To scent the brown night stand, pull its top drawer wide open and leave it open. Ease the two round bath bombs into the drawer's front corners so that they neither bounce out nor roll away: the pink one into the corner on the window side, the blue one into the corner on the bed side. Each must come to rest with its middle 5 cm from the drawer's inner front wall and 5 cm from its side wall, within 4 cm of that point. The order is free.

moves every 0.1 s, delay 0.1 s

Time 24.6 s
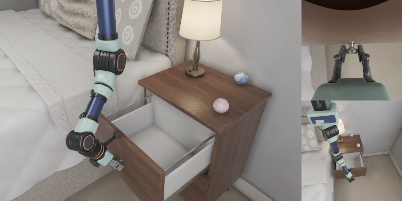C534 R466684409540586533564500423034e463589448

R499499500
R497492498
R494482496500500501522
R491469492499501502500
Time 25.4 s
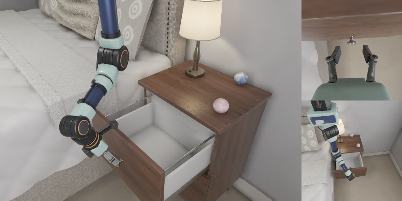C534 R462667405534590526561500421063e466588458

R502442500490507514504
R509444502491508513500
R519447506493508511503
R532459510496508507500
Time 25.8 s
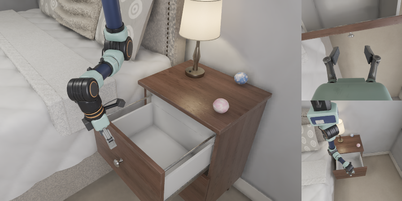C534 R462643405517598510553500415071e469585474

R543470514499507503500
R552479518501506499500
R555486518502506496504
R557489519502506495500
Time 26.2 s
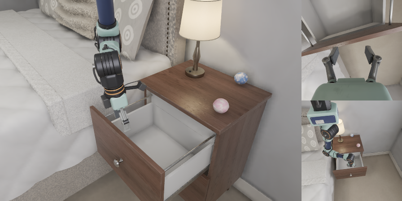C534 R478629410510599505544500410074e457582481

R558490519502505494500
R556490519502505494500
R557490519503505494503
R557490520503505494500
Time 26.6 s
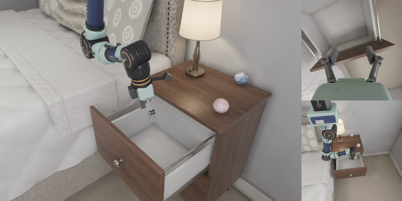C534 R501625418516599506537500407078e445584472

R557490519502505494500
R558490520502505494500
R557490520502505495504
R558489520503505495500
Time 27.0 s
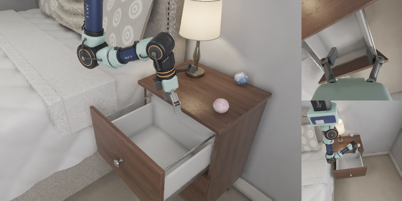C534 R524621425522597506530499405081e448587459

R556489519502505495500
R557489520502505495500
R557490520502505495503
R552493518502505495500
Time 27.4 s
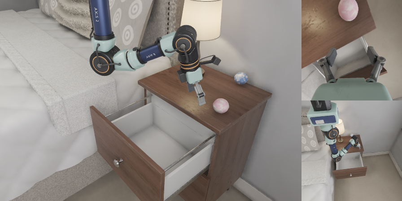C534 R547617433528596506523499403085e462589450

R544497515501504496500
R530504511501502497500
R517509505501501498500
R506508502
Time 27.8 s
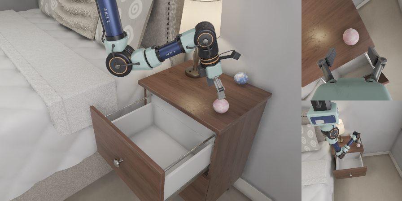C534 R565616439532594505517500402088e475588448

hold
hold
hold
R503510501
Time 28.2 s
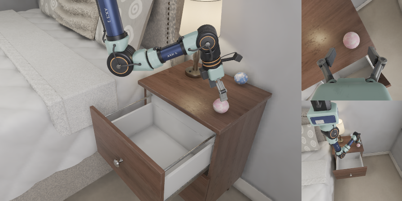C534 R566618439533594506517500401088e475588448

R508521501500500500496
R512531502
R513535502500500499495
R511532503
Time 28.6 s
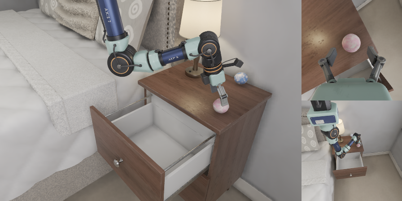C534 R569625439533594506517500401084e476588448

R508522502500500499472
R505511501
R502505500
hold
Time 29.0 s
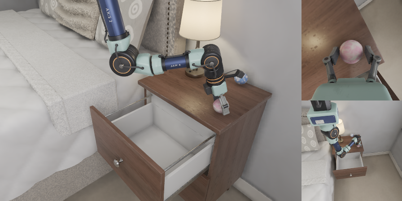C534 R572635440534594506517500401066e477587447

R500501500
hold
R500501500500500501491
hold
R500501500500500500500
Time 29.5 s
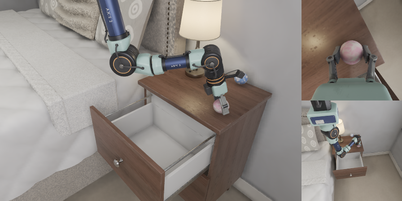C534 R573635440533594506517500401060e478587447

hold
hold
R499492500
R497482498500501500500
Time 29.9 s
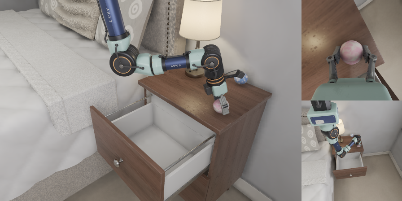C534 R573635440534594506517500401060e477587447

R489470493500505500500
R479467488500510500500
R467475482500515500500
R460489478500518501500
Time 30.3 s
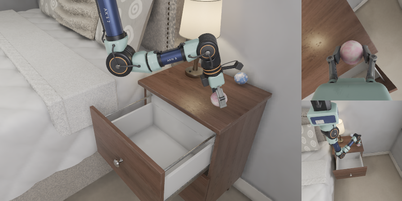C534 R567624437535594503508500400060e474588448

R456497475500519501500
R456500476500519501500
R456501476499520501500
R456502476499520501500
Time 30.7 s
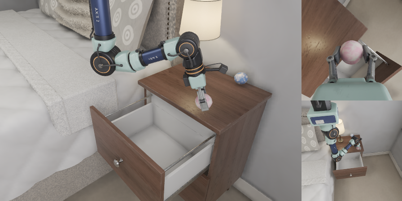C534 R549622427534594494482501402060e460589450

R456502475500521500500
R456503475500520500500
R458507475499520501500
R458515475499520501500
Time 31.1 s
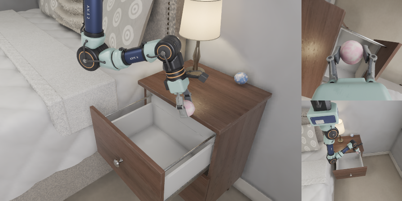C534 R531623418531594486455501411060e447587457

R463527475499519500500
R467537476499517500500
R476545480499514500500
R485550484499511501500
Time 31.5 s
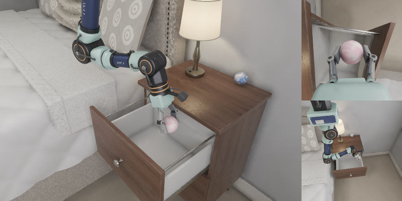C534 R517635408526594478434501424060e441584466

R492554487499508501500
R495555489499506500500
R497556491500505499500
R497557493500505500500
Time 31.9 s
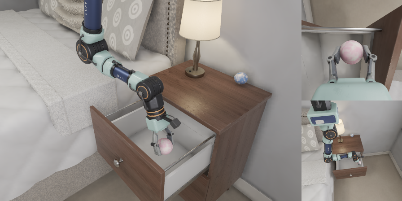C534 R513658403523594475427500432060e444585467

R499556494500504500500
R499557496499503500500
R499557498
R499554499
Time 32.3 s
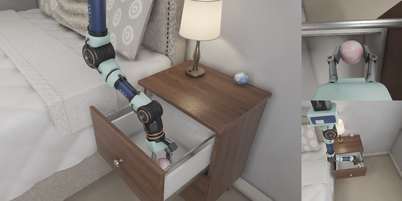C534 R513682400522594474423500436060e451587461

R499547500
R500541500
R500529501
R500519501
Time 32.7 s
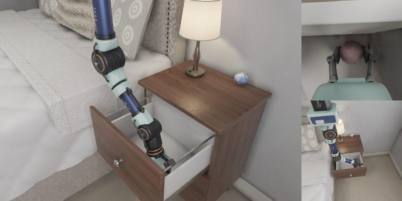C534 R513701400522594473423500436060e462589451

R499511501
R500507500
hold
hold
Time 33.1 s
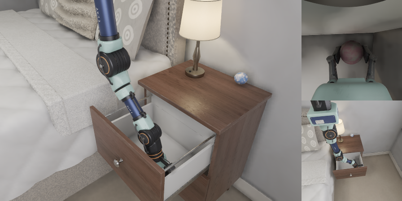C534 R513705400522594473423500436060e467589446

hold
R500500500501500500511
hold
R500500500500500500500
R500498500
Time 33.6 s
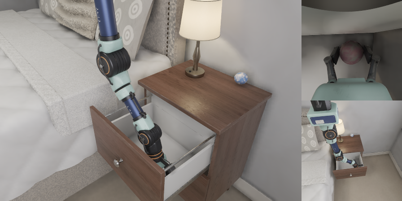C534 R513705400522594474423500436071e467588446

R500490500
R500480500
R499466501
R499454501
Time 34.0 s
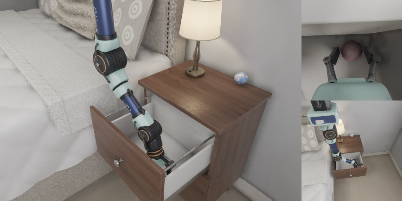C534 R513699400522594474423500436071e463589450

R500446501
R501442501500499500500
R502442503500497500500
R502440504500496500500
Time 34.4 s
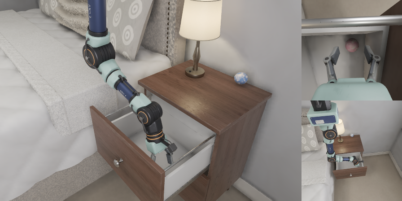C534 R513677401522594474424500435071e451587461

R502441507500495500500
R502442508500493500500
R503442510500492500500
R505443511500491500500
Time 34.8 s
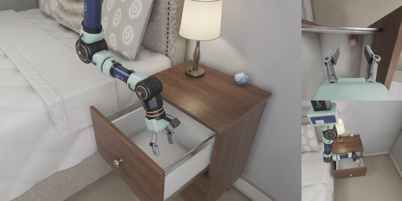C534 R513652404524594476430500429071e443584467

R511444516500489500500
R516449521500487500503
R524456528501485500500
R532463534501483500504
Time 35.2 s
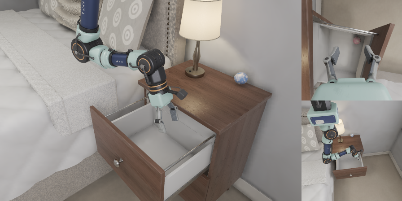C534 R518630411528594479442499419073e439584467

R539474538501481500500
R543484540501480500500
R545491541501480500500
R545494542501481500503
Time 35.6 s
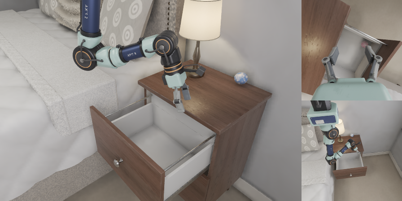C534 R534620426532594487464499407075e443586456

R546495543501480500500
R546496543501480500500
R545496542501480500500
R545496543501480500503
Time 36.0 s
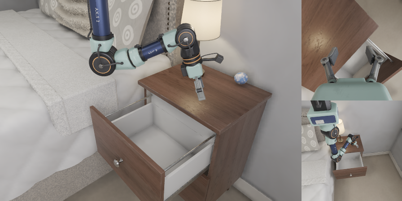C534 R552619443533594496491499400078e458588450

R545496542502481500500
R546496542502480499500
R546495542501480499500
R544495542501481500504
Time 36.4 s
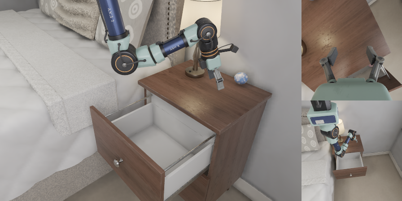C534 R571617460533594506518500402081e477588450

R545495543501481500500
R546495543501480499500
R544495542501480499500
R544496542501481499503
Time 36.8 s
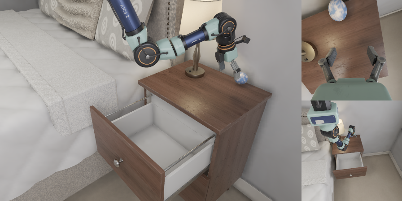C534 R589615477530594515543500410085e496582455

R541498538500483499500
R534501532500486499500
R523506522501491500500
R513510512501495500500
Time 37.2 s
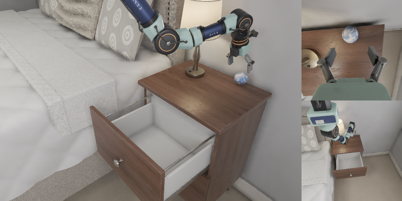C534 R604615491526594521562500422088e514572461

R504509504
hold
hold
hold
R503510502
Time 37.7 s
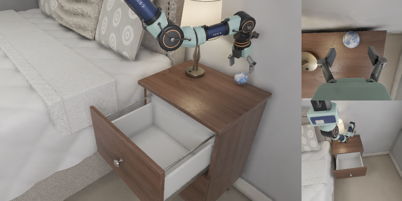C534 R606618493526594522564500423088e517569462

R506521505500500500496
R508532509
R509535510500500499495
R508531508
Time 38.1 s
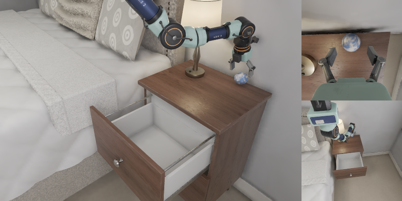C534 R608625495525594522564501423084e519567463

R506522505500500499472
R504512503
hold
hold
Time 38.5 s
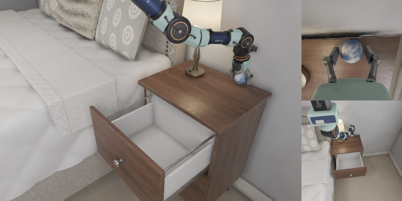C534 R611635497526594522564500423066e524563465

hold
R499490499
R496480499500499500500
R486470496500496500490
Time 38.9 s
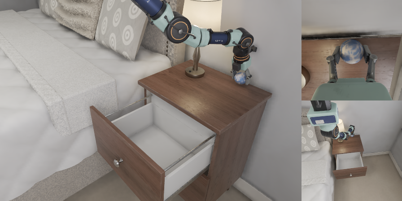C534 R611634497526594522564500423060e523564465

R472467492500492500500
R457476486500488501500
R448490484500485501500
R444498483500484501500
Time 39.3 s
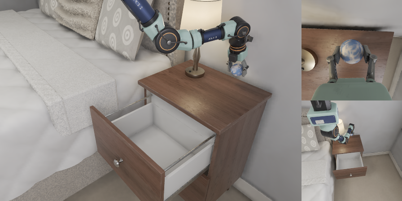C534 R601622494525594524571499430060e512573462

R442501483500484501500
R442501482500483501500
R442501482500483501500
R443502482500483501500
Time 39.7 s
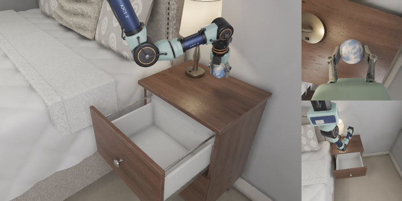C534 R577622487519594529585499448060e493583455

R443502483500484502500
R442501482500484502500
R442501482500483501500
R442501482500483501500
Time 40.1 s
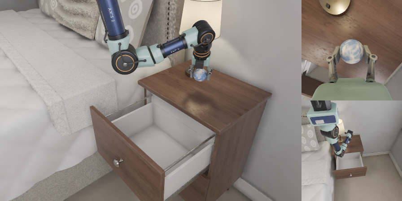C534 R554622480511594533595500468060e474588451

R441501482499483501500
R442501483500483501500
R442501483500483501500
R442501482500483501500
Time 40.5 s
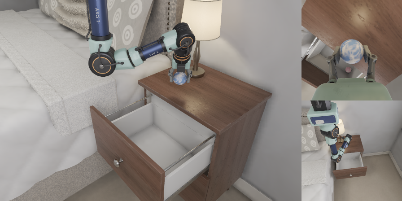C534 R530622473504594534600499492060e454588449

R441501482499483501500
R441501482499483501500
R442502483500484501500
R443505483500484501500
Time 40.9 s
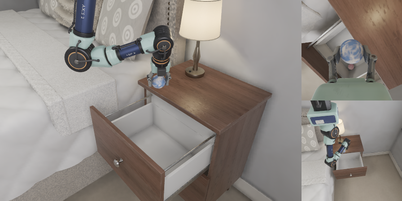C534 R506623466495594534599500515060e434584451

R444511483499483501500
R446522484499482501500
R452532486499484500500
R462541490499486500500
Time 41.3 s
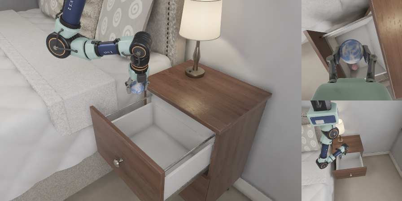C534 R484627459487594533593500537060e418575464

R469548493499487501500
R477555495499488501500
R484558496499490500500
R488558498498492499500
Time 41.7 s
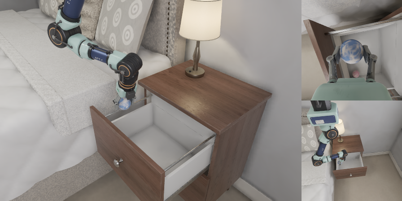C534 R471647457481593530585500553060e418572475

R490558499499493499500
R492557499499494499500
R495557499499496499500
R497556499499497500500
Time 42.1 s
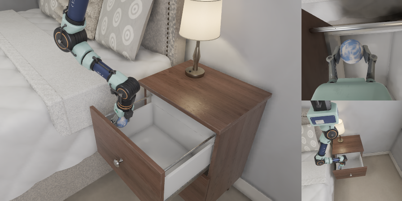C534 R467671456478594528578500562060e424576473

R498556499
R500550499
R499542500
R499530500
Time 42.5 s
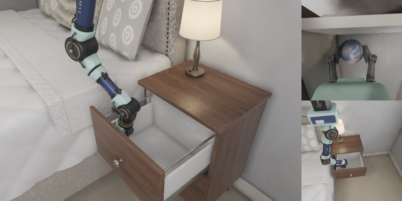C534 R466695456477594527577500564060e435583466

R500520500
R500512500
R500506500
R500502500
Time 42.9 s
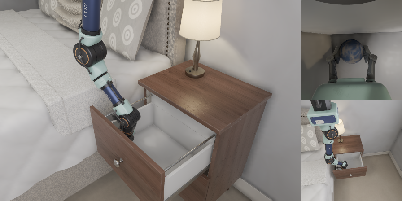C534 R466705456478594526577500564060e443586461

hold
hold
R500500500500500500511
hold
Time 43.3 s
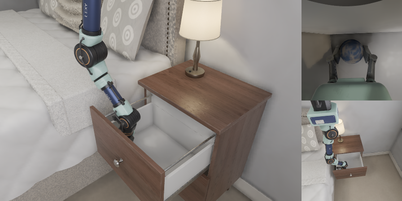C534 R466705456478594526577500564060e444586461

hold
R499498501
R499490501
R500480501
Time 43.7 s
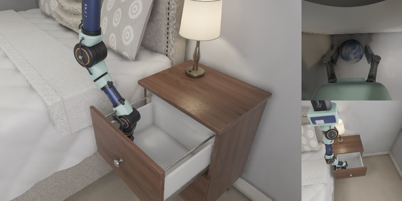C534 R466705456478594526577500564071e443586461

R499467501
R500457500
R500448500
R501444501500500500503
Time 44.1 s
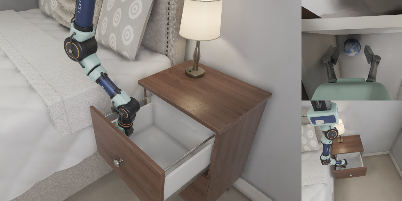C534 R466690456478594526577500564071e433582466

R503444501
R505444501501500500505
R508443501
R509444502501500501505
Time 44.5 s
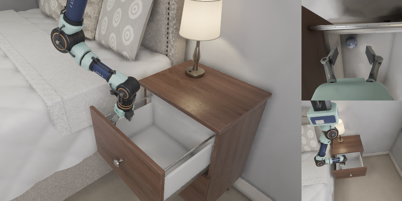C534 R467666456479594526577500564078e421575471

R510444501
R512444501501500501504
R511449502
R509455501
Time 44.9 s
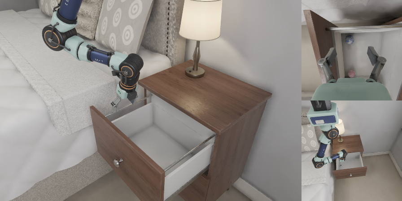C534 R472643456479594525577500564086e415572469

R507466500
R505478501
R503489501
R500496501501500501503
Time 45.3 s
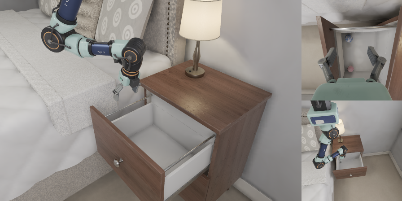C534 R474631457478594526577500564086e414572466

hold
R500500500
hold
hold
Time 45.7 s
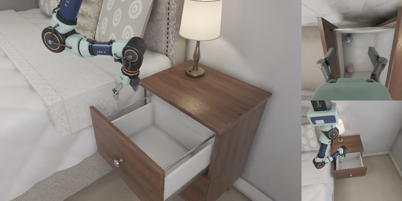C534 R474630457478594527577500564089e415572466

hold
hold
hold
hold
